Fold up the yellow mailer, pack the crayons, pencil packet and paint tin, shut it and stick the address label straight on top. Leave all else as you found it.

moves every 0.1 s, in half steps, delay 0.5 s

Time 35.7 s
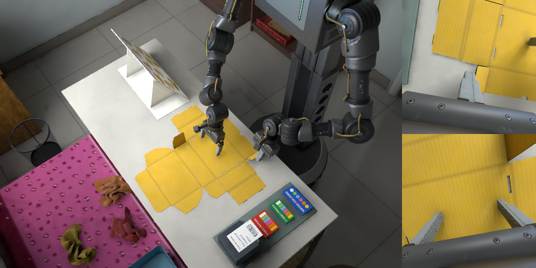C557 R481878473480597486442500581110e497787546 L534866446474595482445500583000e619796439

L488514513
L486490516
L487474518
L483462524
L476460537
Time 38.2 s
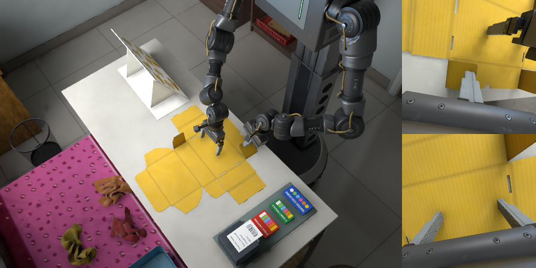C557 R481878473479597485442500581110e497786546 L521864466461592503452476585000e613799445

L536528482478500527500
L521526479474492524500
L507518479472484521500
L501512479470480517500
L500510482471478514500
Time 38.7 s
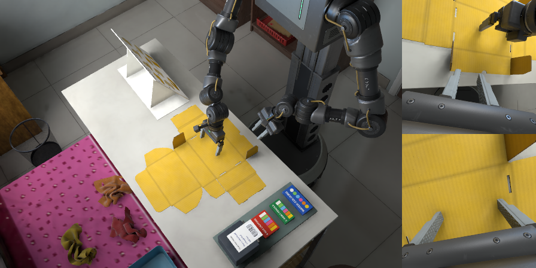C557 R481878473479597485442500581110e497787546 L536855471445583494459479589034e638794445

L499508485470476513500
L500506487474478511500
L499502494
hold
hold
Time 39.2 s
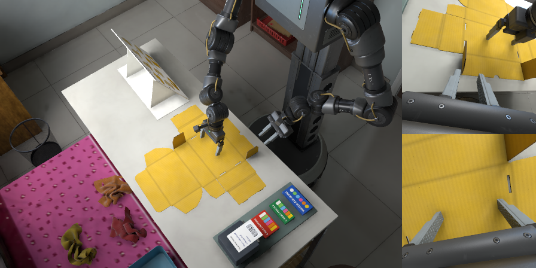C557 R481878473479597485442500581110e497787546 L540859466433568471453492588034e643798462

hold
hold
L497502499
hold
hold
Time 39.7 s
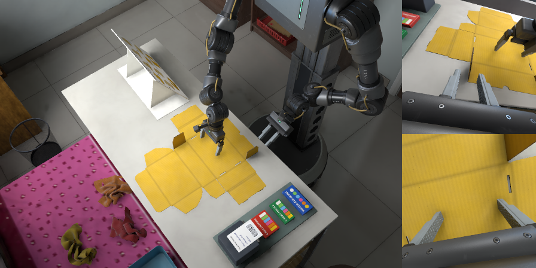C557 R481878473479597485442500581110e497787546 L540860465433559454444500583034e641801472

L497502499
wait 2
L473518491500500500497
L451534482
L450536480
L466526486500500500497
L483514493
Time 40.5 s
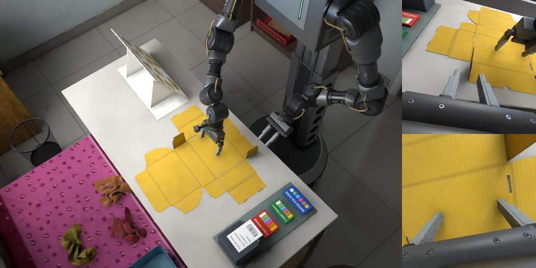C557 R481878473479597485442500581110e497787546 L540860464433559454444500583034e640801472

L494504496500500500497
hold
L497500499500500500497
hold
L500502500500500500497
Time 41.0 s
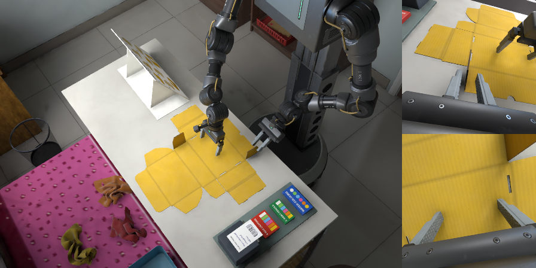C557 R481878473480597486442500581110e497787546 L531867461433558454444500583028e632804472

hold
L499502498502500499497
hold
L497500499500500500497
hold
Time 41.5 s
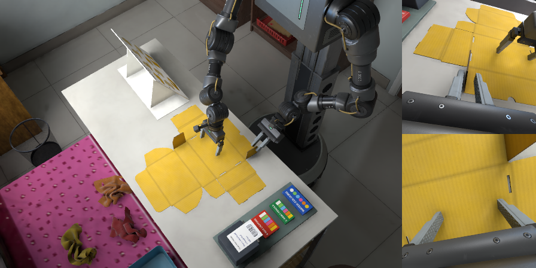C557 R481878473480597485442500581110e497787546 L531867461433558454444501583019e632804472

L498500501499500498497
L499500498
L499500498500500500497
L499502498
L496502497501500497497
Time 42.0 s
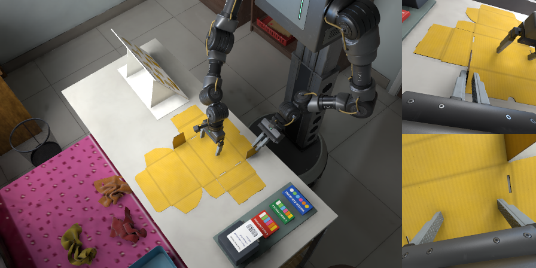C557 R481878473480597485442500581110e497787546 L531867461433559454444500583013e632804472

L492496493507500487500e491498482
L487490488515498477500e485498470
L484486486521498471500
R500516504 L481486485522500469500
L479490484521500470507
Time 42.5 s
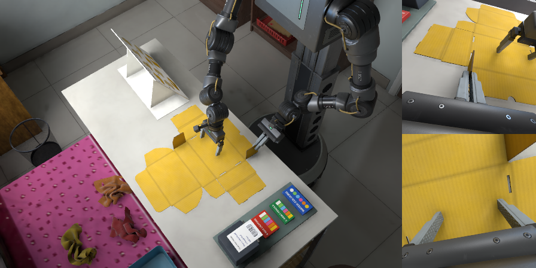C557 R481878473479597485442500581110e497787546 L531867461434559454444501583002e632804472

L479492484519500470500
L476496483519500470500
L472498480521498470500
L472498480521498470500
L472502480520498472507
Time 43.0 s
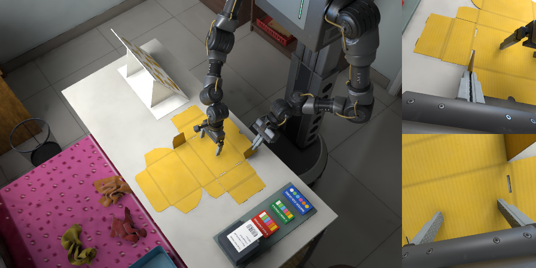C557 R481878473479597485442500582110e497786546 L528864459451581466444500583002e626804464

L466506477513498482500
L457510472506498490500
L453516470504500494500
L453522470503498496500
L459528471503498496500
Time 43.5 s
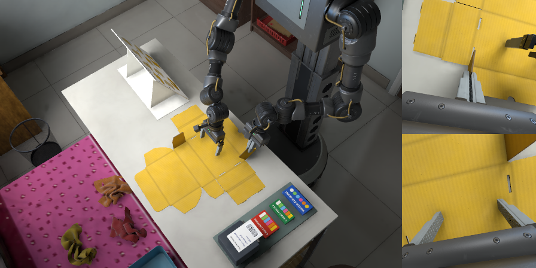C557 R481878473479597485443500582110e497786546 L523862455475595482444501583003e613807473

L463530476500498496517
L477524485
hold
hold
L499496498
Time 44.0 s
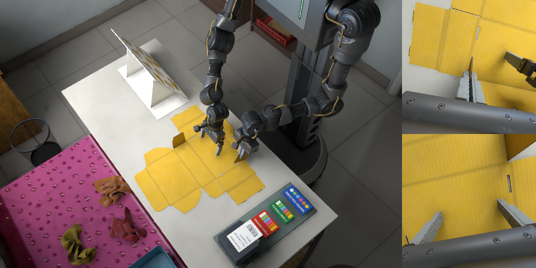C557 R481878473479597485443500582110e497787546 L515864449481597487444500583003e600808477

L503480501
L505462502
L507446505
L504442500500500500497
L487452470492498502500
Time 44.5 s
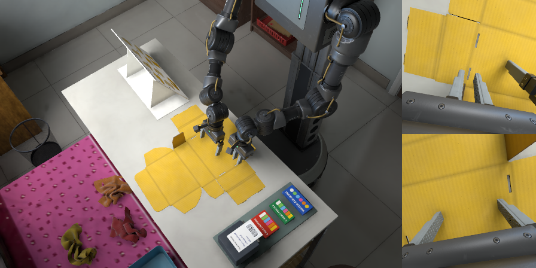C557 R481878473479597486443500582110e497787546 L511867447483598487443501582020e594807475

L466470437483496502497
L453492416480494501497
L453512410480494501500
L456526412486496503497
L462534416491500504500
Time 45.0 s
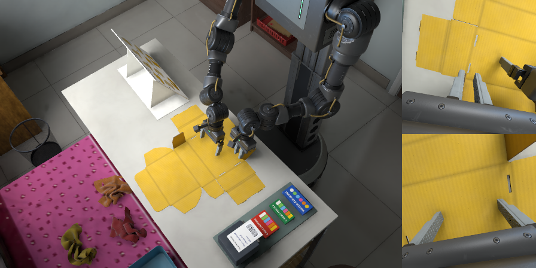C557 R481878473479597485443500582110e497786546 L512854446482597485443502582017e596807473

L465544421497502508497
L470552426501504511500
L474560430509508513497
L481558445514510515500
L489540470511506513500
